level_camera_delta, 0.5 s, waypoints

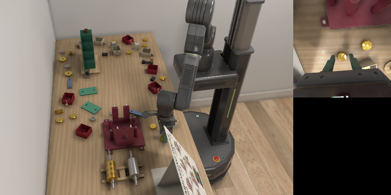R 96 1074 931, 0 100 0, -18 0 98, 46. Base. Camera 1097, 1 67 74, 100 -2 0

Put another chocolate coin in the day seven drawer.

R500506499500500500482 B500500500
